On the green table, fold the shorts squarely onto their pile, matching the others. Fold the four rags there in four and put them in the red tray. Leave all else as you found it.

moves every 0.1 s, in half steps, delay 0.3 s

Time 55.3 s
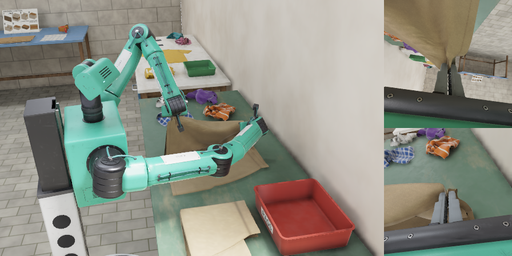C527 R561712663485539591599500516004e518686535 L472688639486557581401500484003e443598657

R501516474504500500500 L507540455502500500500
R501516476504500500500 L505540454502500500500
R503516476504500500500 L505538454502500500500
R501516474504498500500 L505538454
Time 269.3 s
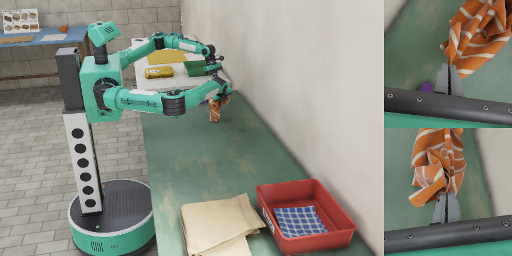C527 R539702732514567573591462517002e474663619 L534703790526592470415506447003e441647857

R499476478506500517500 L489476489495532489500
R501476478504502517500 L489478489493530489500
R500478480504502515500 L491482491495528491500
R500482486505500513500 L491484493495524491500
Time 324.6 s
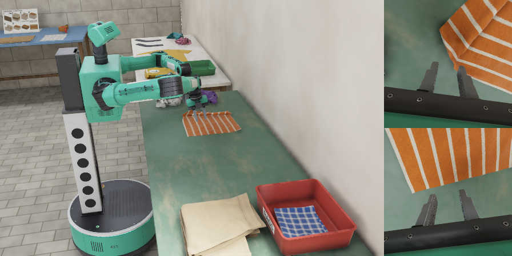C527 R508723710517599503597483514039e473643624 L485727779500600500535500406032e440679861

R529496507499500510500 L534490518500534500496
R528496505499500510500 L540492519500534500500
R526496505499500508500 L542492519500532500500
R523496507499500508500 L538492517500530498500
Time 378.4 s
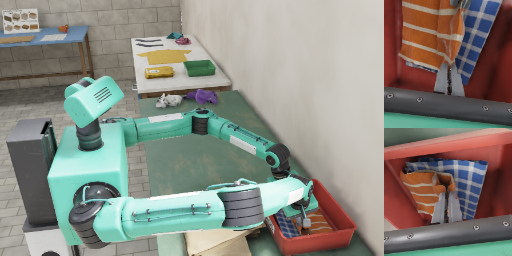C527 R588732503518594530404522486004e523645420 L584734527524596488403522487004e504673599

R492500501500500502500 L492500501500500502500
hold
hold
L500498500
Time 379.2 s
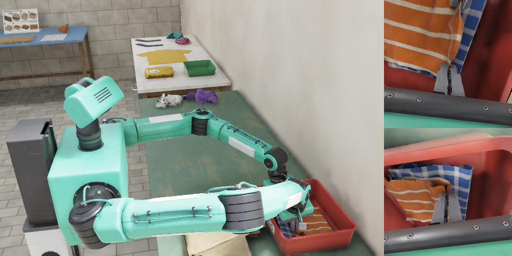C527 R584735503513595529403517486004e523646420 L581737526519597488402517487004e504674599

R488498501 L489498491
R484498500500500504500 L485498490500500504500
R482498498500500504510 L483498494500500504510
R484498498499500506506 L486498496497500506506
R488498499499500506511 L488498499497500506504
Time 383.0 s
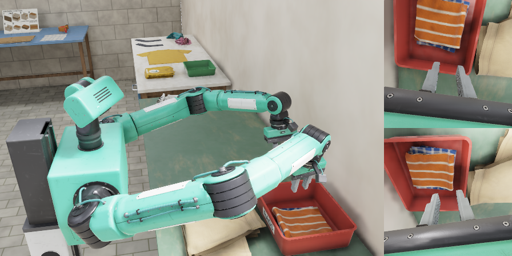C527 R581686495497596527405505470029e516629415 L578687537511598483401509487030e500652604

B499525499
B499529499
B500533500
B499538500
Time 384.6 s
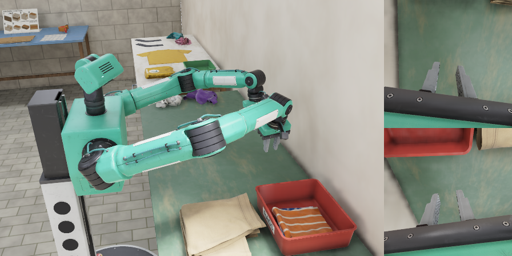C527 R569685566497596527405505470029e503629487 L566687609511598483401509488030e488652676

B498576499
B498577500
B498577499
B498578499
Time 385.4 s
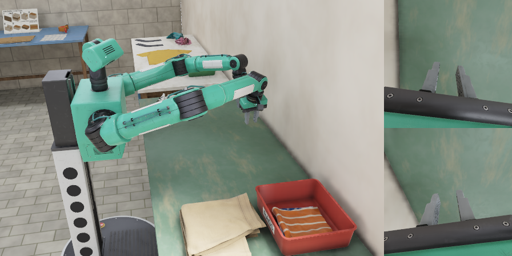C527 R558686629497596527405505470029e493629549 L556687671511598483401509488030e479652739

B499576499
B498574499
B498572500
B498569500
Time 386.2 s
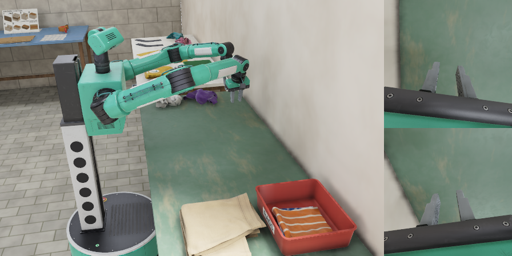C527 R549685689497596527405505471029e483629610 L546687732511598483401509488030e469652799

B498557500
B499553500
B499548500
B499544499
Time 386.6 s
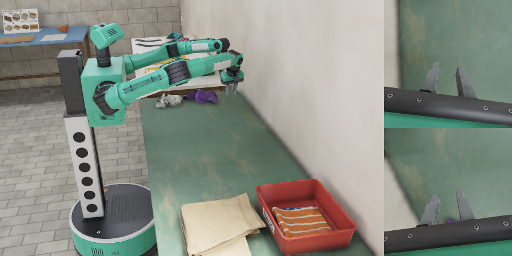C527 R545686714497596527404505471029e478629635 L542687757510598483401509488030e465652824

B499540499
B500536500
B499532500
B499527500
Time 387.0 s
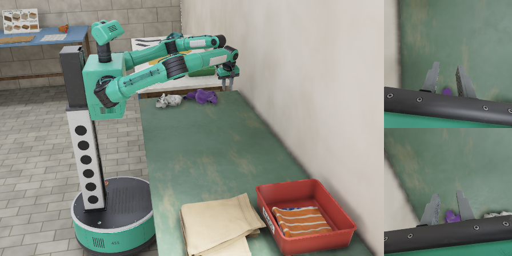C527 R542686733497596527404505471029e475629653 L540687775510598483401508489030e463652843

B499523500
B500518500
B500513499
B500508500
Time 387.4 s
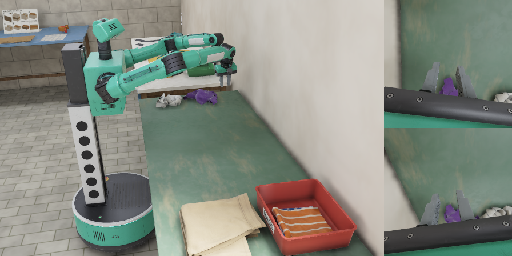C527 R540685745497596527404505471029e474629665 L538687787510598483401509489030e461652855

hold
hold
hold
hold
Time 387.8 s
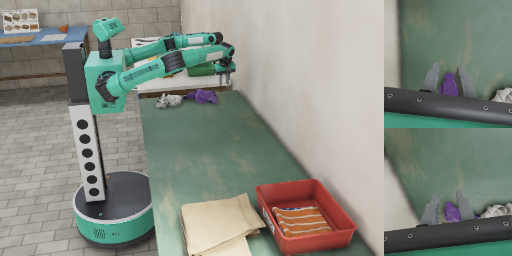C527 R540686748497596527404505471029e473629669 L537687791510598483401508489030e460652859

hold
hold
L491498511502500500500
L481500524
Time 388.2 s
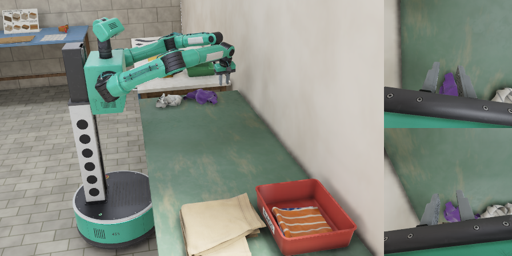C527 R540686748497596527404505471029e473629669 L537687791510598483401509489030e460652859

L469502541504498502500
L459506556508496503503
L450510565510496503500
L443514572509496505500e465502560
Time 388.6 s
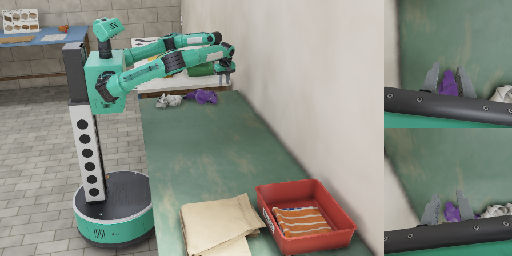C527 R540686748497596527404505471029e473629669 L534688795510598485401508488030e458652863

L439520571509494507500
L438522569511494505500
L438526563511496505500
L439528559511496505500
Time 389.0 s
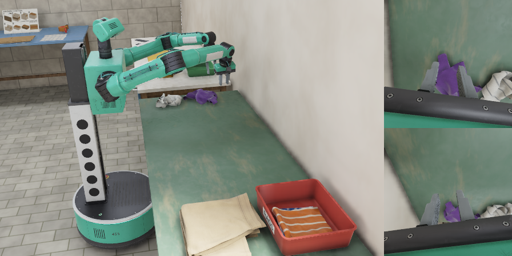C527 R539685748497596527404505471029e473629669 L523691809507599492401506485033e451653876

L437532555507498505500
L438532551505498505503e456512549
L436538549
L436544547502500504500
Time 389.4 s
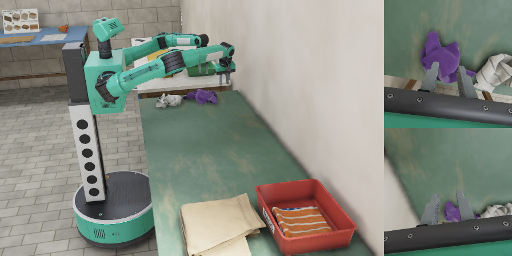C527 R540685748497596527404505471029e473629669 L511697822504600499402504483033e442656888

L435552543500500504500
L437554539500500504500
L442552532
L451546524500500502500
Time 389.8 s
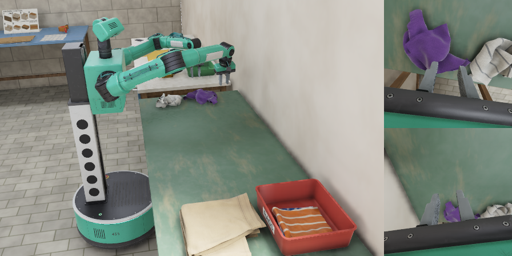C527 R539685748497596527404505471029e473629669 L498707832502600500402502482036e431660899

L462536516
L473524509500500502500
L485512504
hold
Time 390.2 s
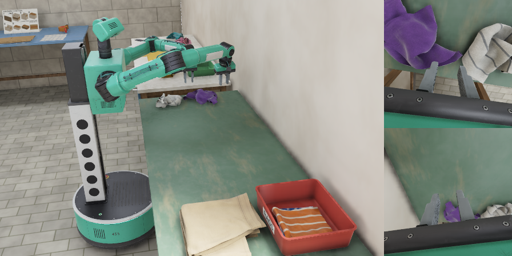C527 R539685748497596527404505471029e473629669 L487717838501600500402501482036e422665905

hold
hold
hold
L498498498
L498498496
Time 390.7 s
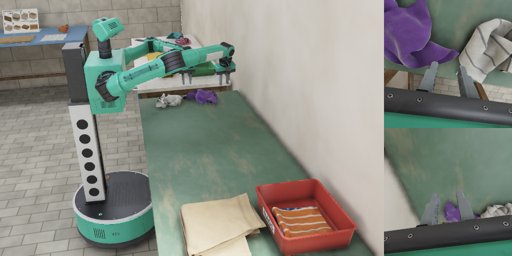C527 R539686748497596527404505471029e473629669 L486719839500600500402500482036e420666906

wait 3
L496498500500496498500
L496498500500490496500e498492500
L496498498499482494500
L494498497499476492497
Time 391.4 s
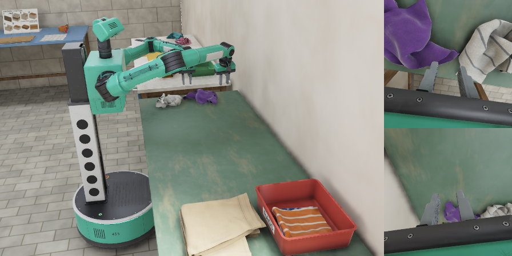C527 R539685748497596527404505471029e473629669 L486719839500600500402500482036e420666906

L494500497499470488500
L492504497500468486500
L490504497500466486500
L490506497500464486500
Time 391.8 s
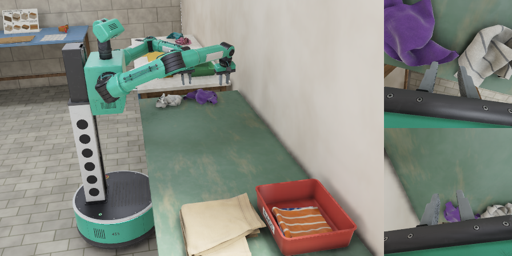C527 R540685748497596527404505471029e473630669 L485719839505600500405505468033e418665908

L490506497500464486500
L490508497499464488497
L490508497499464488500
L490510497500466486500
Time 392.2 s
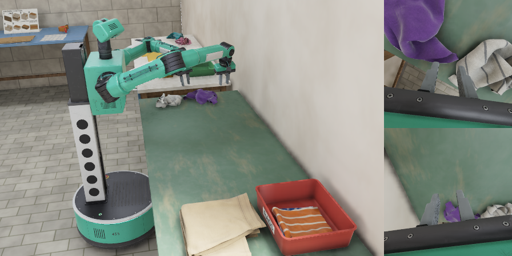C527 R539685748497596527404505471029e473630669 L484720838515599502417514446033e415666909

L488512497500466486500
L489512495500464486500
L489512495500464486500e506500497
L491514495500464486497e508502497
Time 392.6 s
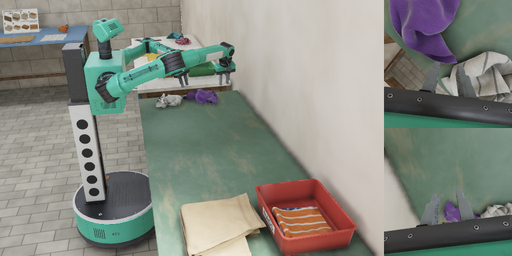C527 R539685748497596527404505471029e473630669 L482723838524597507436521426030e414668910

L488516497500466482500
L488520497500470480500
L488524497501472476500
L487526494503472476500
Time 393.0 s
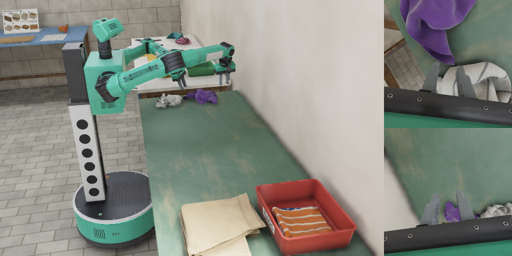C527 R539685748497596527404505471029e473629669 L480726837531594514459526412027e415669909

L487528492503474478500
L489526493502478480500
L493518495502484484500
L492512497501490490500
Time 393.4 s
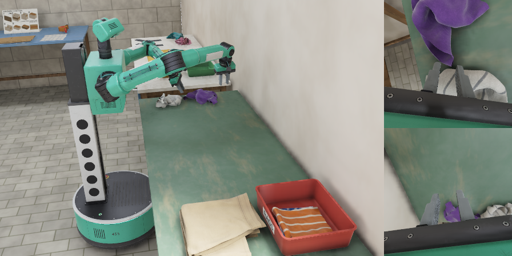C527 R539685748497596527404505471029e473629669 L477732836543587523486532406027e417674908

hold
L498502500500498498500
hold
hold
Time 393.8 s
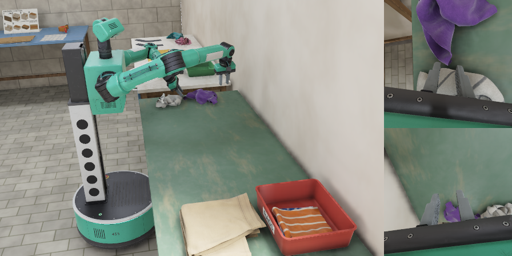C527 R539685748497596527404505471029e473629669 L476735836548583528496533406027e418677907

L500500500
L504504500500500500497
L506512503500500500497
L509516505
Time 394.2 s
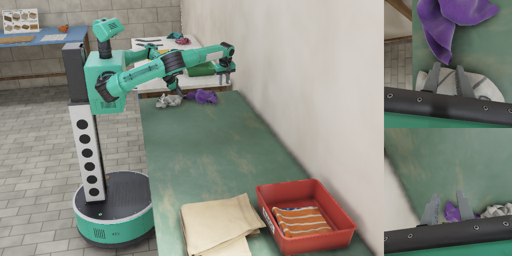C527 R539685748497596527404505471029e473629669 L476736836548583528497533406027e418678907

L511520507
L513522508
L511522507
L509518505
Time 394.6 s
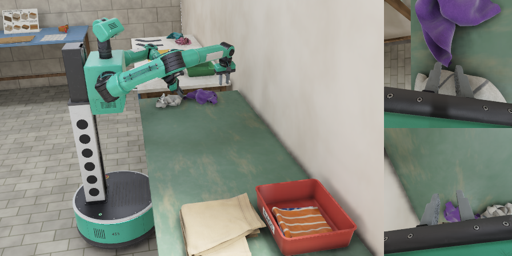C527 R539685748497596527404505471029e473629669 L478739837548583528497533406024e418679907

L508514503
L504508502
L502502500
hold
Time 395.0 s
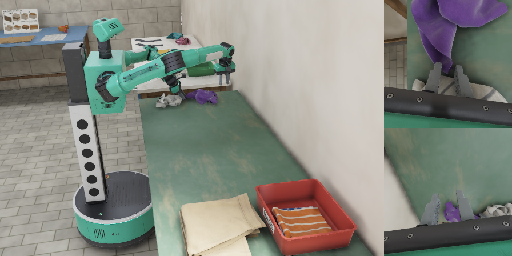C527 R539685748497596527404505471029e473629669 L481743838548583528497533406024e418681907

hold
L498498498500500500490
hold
hold
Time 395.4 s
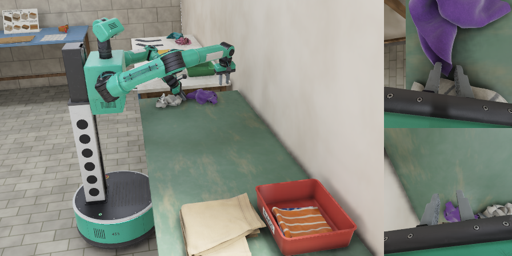C527 R539685748497596527404505471029e473629669 L481744839548583528497533406024e418681907

hold
L498498500500500500493
L500500500
hold
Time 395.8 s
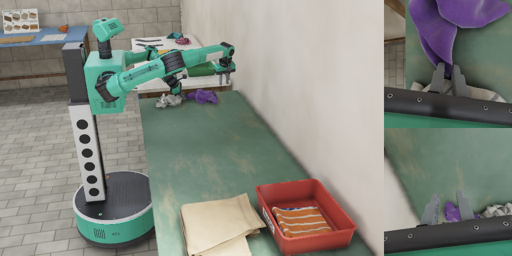C527 R539685748497596527404505471029e473629669 L481744838548583528497533406014e418681907

hold
L498498500500500500495
Le504490498
hold
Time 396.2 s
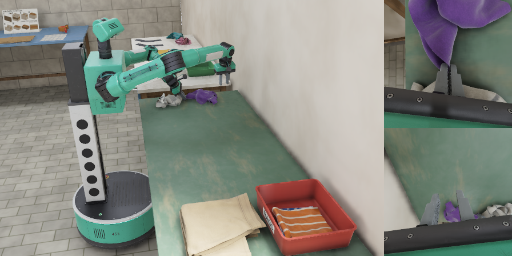C527 R539685748497596527404505471029e473629669 L482744839548583528497533406004e418681907

L498498498
L496498498
hold
hold
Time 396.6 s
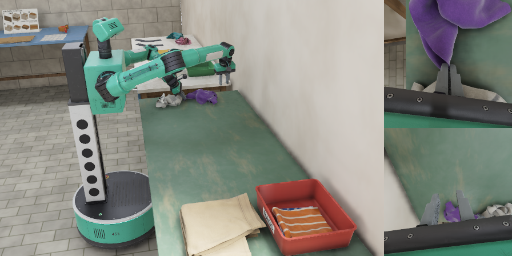C527 R539685748497596527404505471029e473629669 L482744839548583528497533406002e418680907

hold
R495500491504500500500 L500488500
R492502483510502501503 L500474500
R489506471518504500500 L502456498
R488508462524504501500 L506440499500498500500
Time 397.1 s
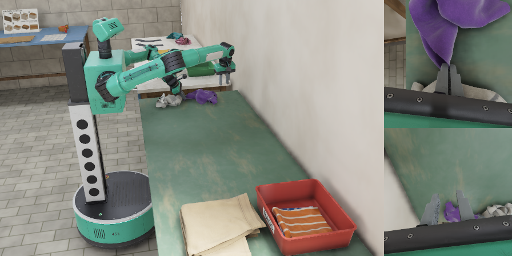C527 R539686748497596528404505471029e473629668 L482743839548583528497533406002e418679907

R488510460526504503500 L512428499494492503500
R488512466525504507500 L518420500487482507500
R487512472523504509500 L524418499483476510500
R489514475523502511504e497524473 L529418497481474510500e524462487
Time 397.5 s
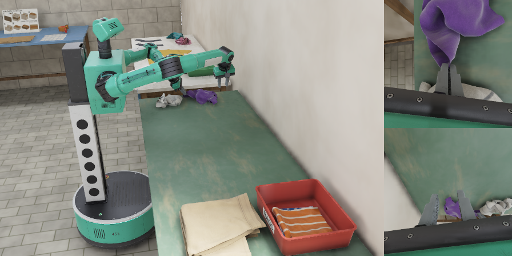C527 R537687741497591542404508475032e470634655 L483732839547584527499531405002e418675908

R491512477523502511500e492538465 L533418494481472510500
R490512479523504509500 L537418494481472510500
R488516479523504509500 L539418490481472512500
R490514483523502511503 L539420490481472512500
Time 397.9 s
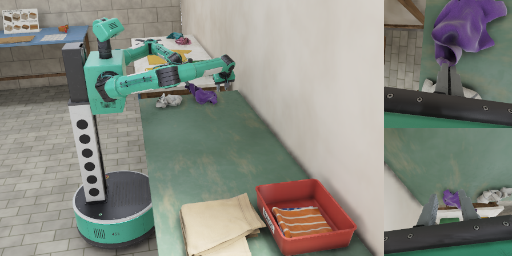C527 R536690736492582557403506478036e468641646 L489715838535591523515519403002e422667906

R490512485521502510500 L537420490479472510500
R489510487521504508500 L533420490481472508500
R487510486521504507500 L530418487485470506500
R488512484521504507500 L528414483490468503500e534450464
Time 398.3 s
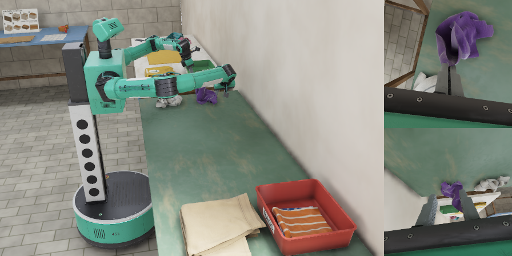C527 R534693732488571569402502481039e465650639 L498699836523596515533507406002e428662901

R490512485520504504500 L526410481494466499500e527424461
R489510487520504502503 L525408479498466498500e521408456
R487510488520504502500 L525406477498466498500e518404450
R487512488518504502500 L525404473498466498500e515402441
